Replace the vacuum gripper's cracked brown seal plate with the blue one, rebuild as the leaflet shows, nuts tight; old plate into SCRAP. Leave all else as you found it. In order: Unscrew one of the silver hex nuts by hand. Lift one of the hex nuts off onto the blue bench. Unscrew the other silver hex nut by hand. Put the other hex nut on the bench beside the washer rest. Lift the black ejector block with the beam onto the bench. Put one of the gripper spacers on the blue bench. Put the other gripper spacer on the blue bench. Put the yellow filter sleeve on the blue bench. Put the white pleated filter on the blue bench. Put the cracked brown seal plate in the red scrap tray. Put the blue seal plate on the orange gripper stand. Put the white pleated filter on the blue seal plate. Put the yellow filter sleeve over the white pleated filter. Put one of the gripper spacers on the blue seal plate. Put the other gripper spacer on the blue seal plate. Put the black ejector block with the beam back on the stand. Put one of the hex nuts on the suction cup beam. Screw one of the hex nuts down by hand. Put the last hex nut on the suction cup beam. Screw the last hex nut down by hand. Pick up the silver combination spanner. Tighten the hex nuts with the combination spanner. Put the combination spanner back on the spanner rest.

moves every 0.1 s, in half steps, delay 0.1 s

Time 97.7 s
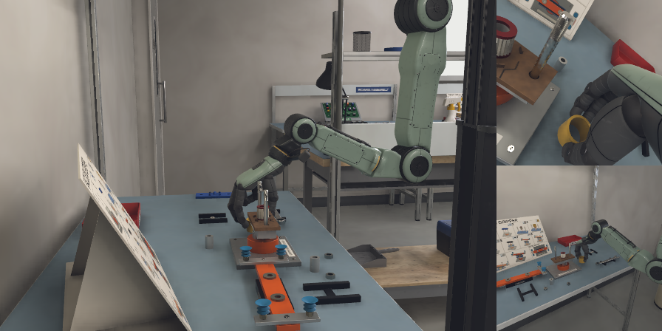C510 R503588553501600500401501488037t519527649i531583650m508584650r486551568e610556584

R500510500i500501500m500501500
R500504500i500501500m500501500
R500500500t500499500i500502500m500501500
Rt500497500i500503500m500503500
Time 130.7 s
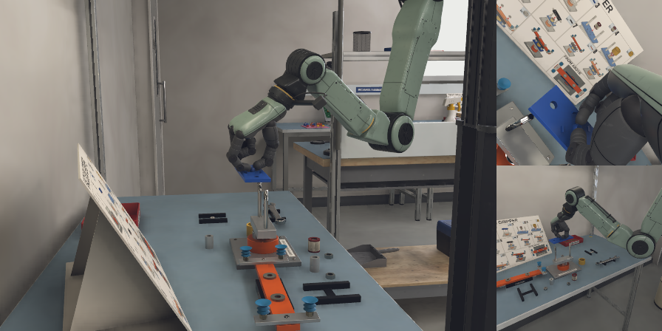C510 R499549520492598519407500462001t522541629i525567631m508554576r486552567e592533569

hold
hold
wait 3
R499500503
hold
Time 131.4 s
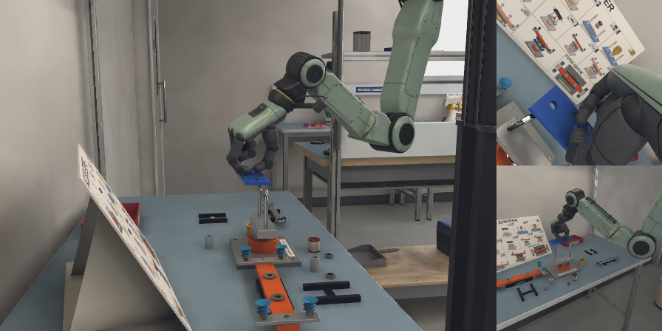C510 R499550520492598518407499462001t522541629i525567631m508554576r486552567e592533569

hold
hold
R504502500499502498500
R511506498497504495500
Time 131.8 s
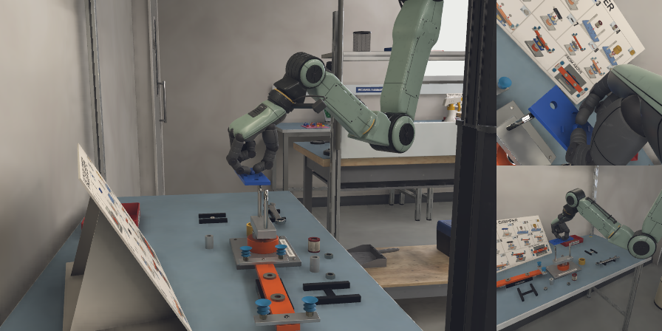C510 R499550520492598518407499463001t522541629i525567631m508554576r486552567e592533570

R521512500492506491500
R525514499490508487500
R521512500491508489500
R514508501496506493500
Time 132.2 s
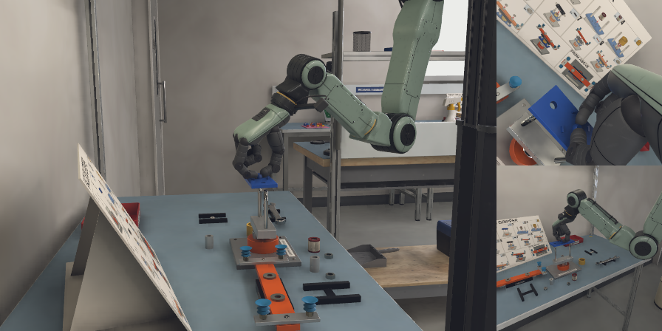C510 R504553520500599513406504467001t522541629i525567631m508554576r486552567e594534571

R507504500498502497500t502508496
R502502499
R500504500
R500508500
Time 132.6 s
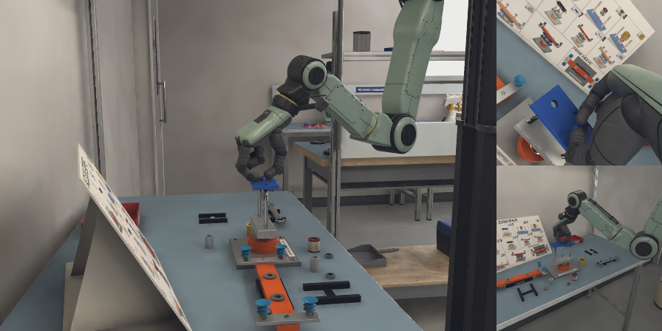C510 R505554520502599511405506469001t523541629i525567631m508554576r486552567e594534571

R500508500
R501508502
hold
R500508500
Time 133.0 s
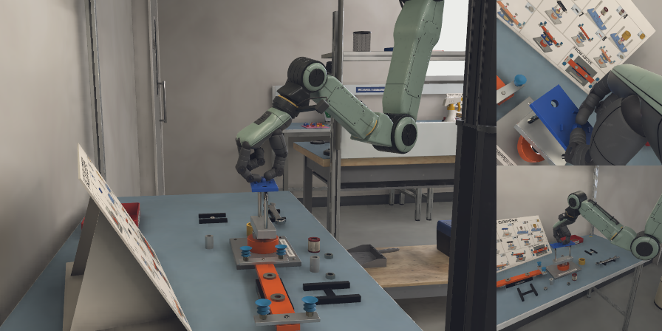C510 R506555520502599511405505469001t523541629i526567630m508554576r486552567e594534571

R500508500i500494497
hold
hold
R498506501
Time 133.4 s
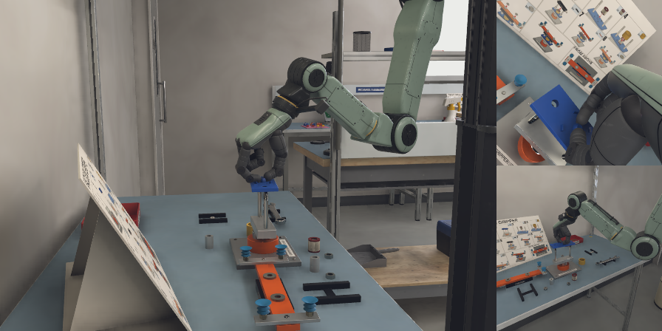C510 R505555520502599511405505469001t522540629i525567630m508554576r486552567e595534571

R497506502
R498506501
R499506498
R501506497
R503506498
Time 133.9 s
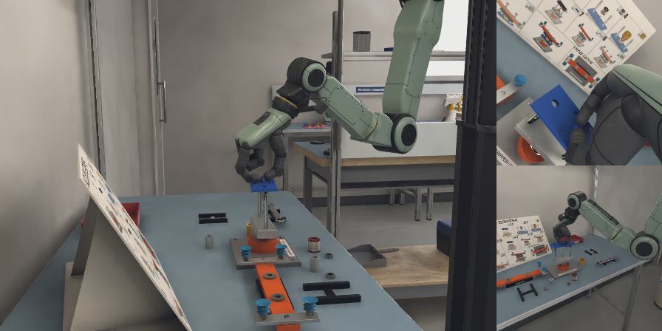C510 R505555520502599511405506469001t522540629i525567630m508554576r486552567e594534571

R504506500
R505506501
hold
R503506505
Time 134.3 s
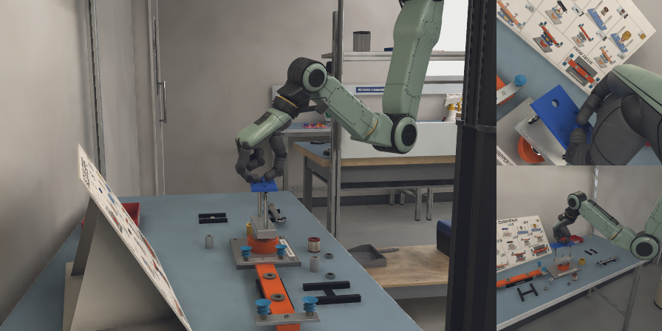C510 R505555520502599511405505469001t522540629i525567630m508554576r486552567e595534571

hold
R500506504
R498506504
hold
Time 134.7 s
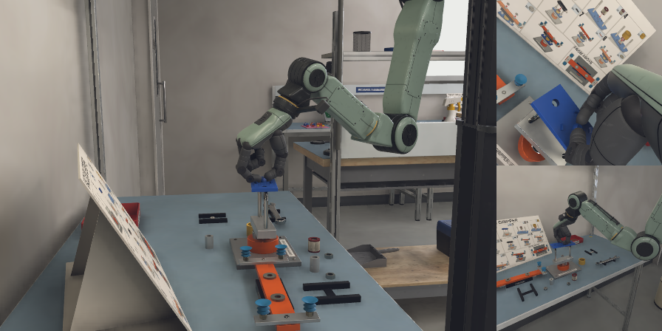C510 R506555520502599511405505469001t523540629i525567630m508554576r486552567e595534572

R497506502
R497506499
hold
R502506499
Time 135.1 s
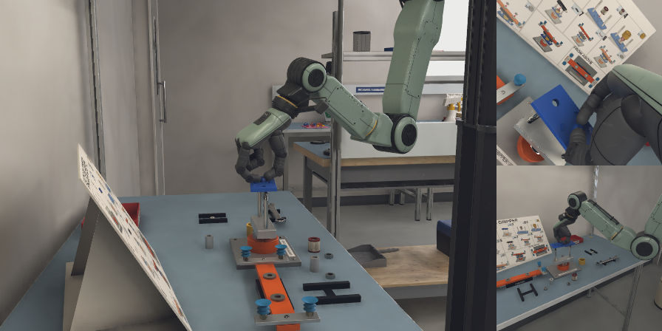C510 R505555520502599511405506469001t523540629i525567630m508554576r486552567e594534571

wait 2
R498506501
R496506500
R496506498
R500506496
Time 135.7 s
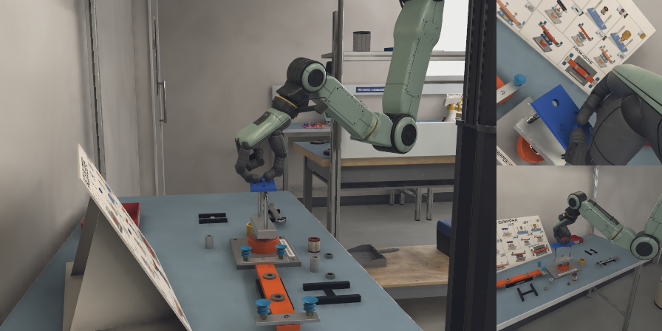C510 R505555520502599511405506469001t523540629i525567630m508554576r486552567e594534571

R501506495
R505506497
R507506500
R508506502
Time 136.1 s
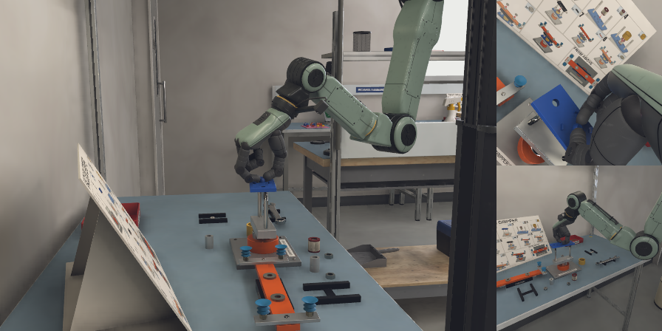C510 R505555519502599511405506469001t523540629i525567630m508554576r486552567e594534571

R507506505
R504506507
R501506509
R498506508
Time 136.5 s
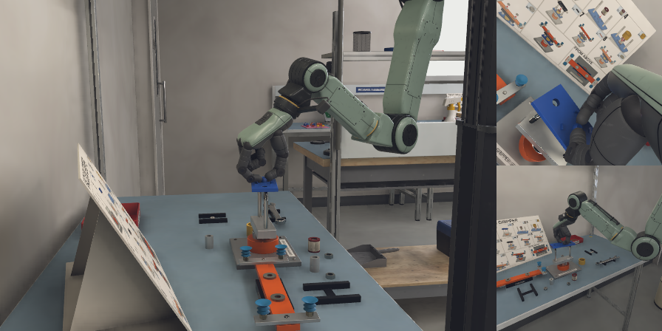C510 R506555520502599511405505469001t523540629i525567630m508554576r486552567e595534572

R494506506
R492506502
R495506499
R495506496
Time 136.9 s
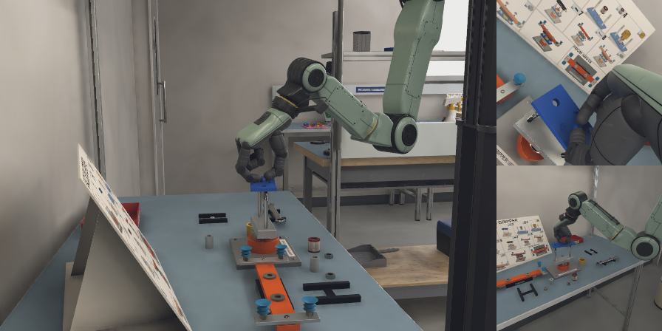C510 R505555521502599511405506469001t523540629i525567630m508554576r486552567e595534572

R500506496
R505506497
hold
hold
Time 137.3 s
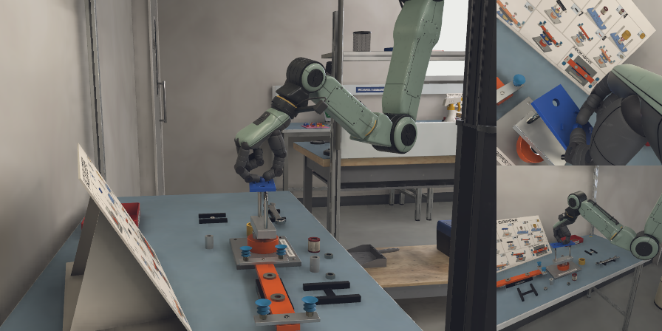C510 R505555520502599511405506469001t523541629i525567630m508554576r486552567e594534571

hold
R504502500
R503498498
R502494499
R498492501
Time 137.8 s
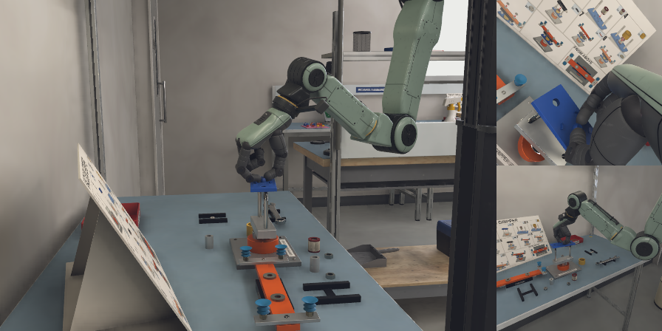C510 R506555520502599511405506469001t523541629i525567630m508554576r486552567e594534571

R499494503498494501500
R501496502498486501500
R500498500499484503500
R500498500499486503500
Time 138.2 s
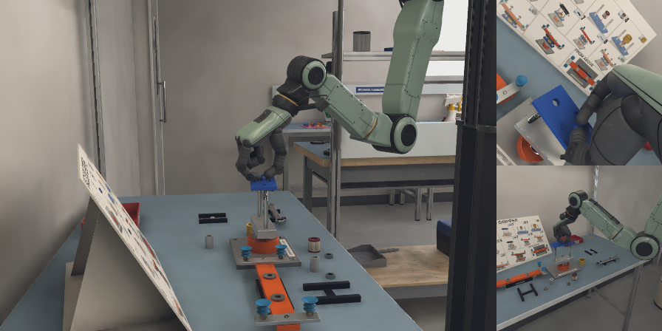C510 R506554520501599511407505464001t523541629i525567630m508554576r486552567e595534572

R500498500498492501500
hold
hold
R502500499497496502500
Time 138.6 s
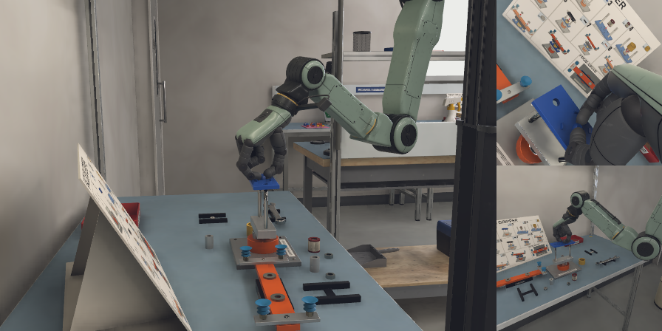C510 R505554520500599510409504458001t523541629i525567630m508554576r486552567e595534573

R503502501495494503500
R503504501
R503506501499498498500
R500508500
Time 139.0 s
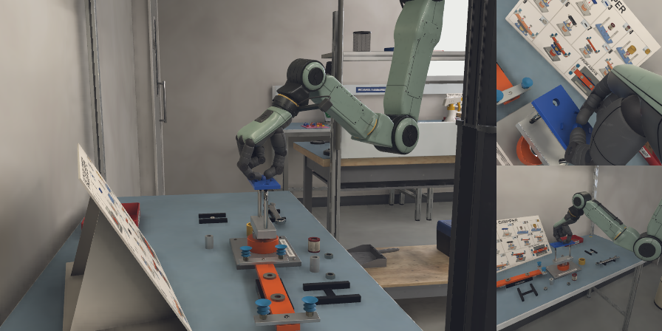C510 R506554520498600508410502455001t523541629i525567630m508554576r486552567e597535574

R500508500500500500500
R500506500
hold
hold
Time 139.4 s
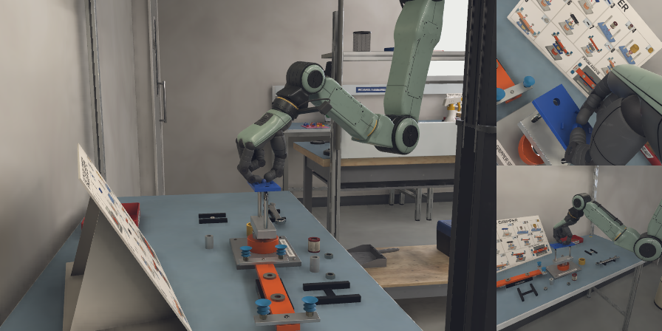C510 R506556520499600508411502455001t523541629i525567630m508554576r486552567e597535574

hold
R500506500t500508496i501494498
R500514500
R500526500
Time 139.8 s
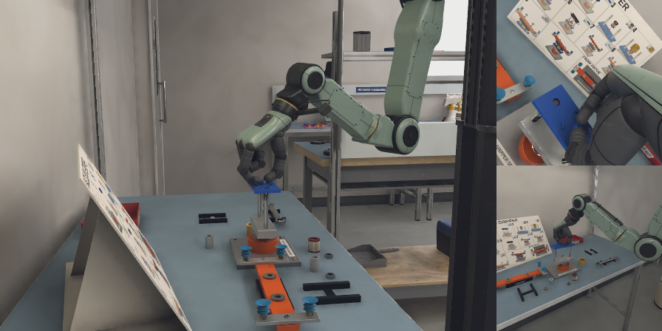C510 R506557520499600508411502455000t523541629i524568631m508554576r486552567e597535574

R500536500
R501542502
R503544501
R502544499
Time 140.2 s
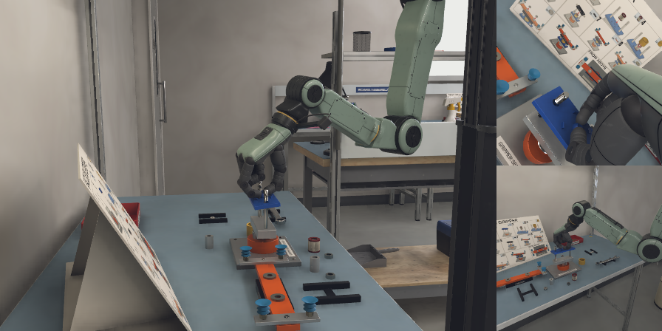C510 R506565520499600508411503455000t522542629i524568632m508554576r486552567e599535576

R500544500
R500536500i501493496
R500526500t500505498i501494497
R500518500t500502499i500498499
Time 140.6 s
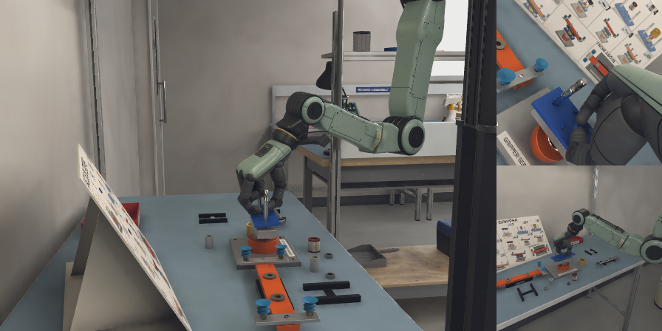C510 R506574520499600508411502455000t522542629i524568632m508554576r486552567e602536577

R501512502t500499500i500501500
hold
R500502500t500499500i500502500
Rt500498500i500503500m500500501r500499501
